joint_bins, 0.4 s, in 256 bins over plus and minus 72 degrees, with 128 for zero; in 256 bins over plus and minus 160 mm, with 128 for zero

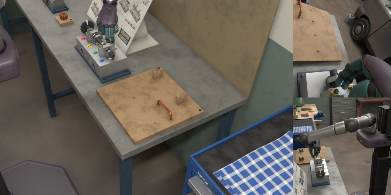R joints -47 81 -67 70 39 88 118, 553 53 131, 0 0 -100, -65 -76 0, 16, tips 12 31 123, 23 62 125, 6 62 126, -10 41 57, -22 41 52. Torso joints 853. Base. Camera -12 -1066 971, 41 60 -69, 84 -53 3

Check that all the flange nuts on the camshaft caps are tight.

128 127 128 128 128 128 128 52 129 127 129 128 129 128 128 128 128 128 128 131 128 127 132 128 128 128 128
